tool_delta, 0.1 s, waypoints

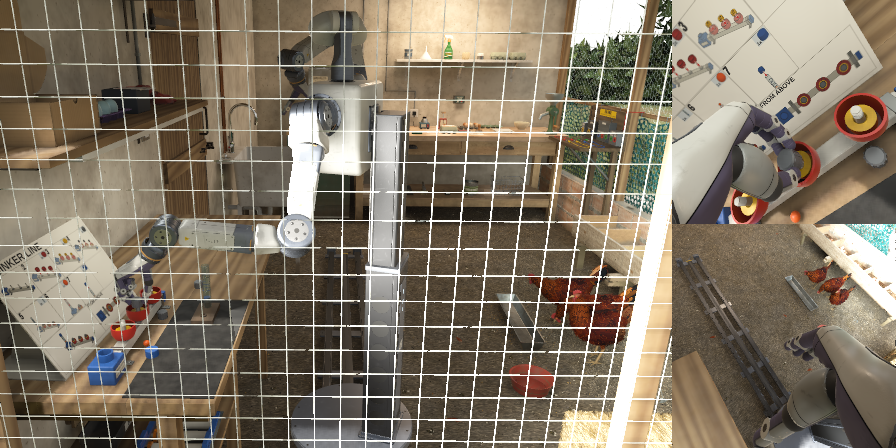R -140 221 2011, -34 92 19, 82 18 55, 96, tips 15 -12 123, 21 106 124, 4 106 125, -13 107 122, -28 104 102. L -519 621 1273, 0 100 -1, 99 0 -11, 20, tips 16 -29 124, 24 -63 125, 7 -64 125, -10 -43 56, -22 -42 51. Base. Camera 1571, 0 31 95, 100 -1 0

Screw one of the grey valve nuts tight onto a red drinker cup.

R500500500 L498499499501501598486t500484496i499508497m500509497r500501500l500500500 B500500500
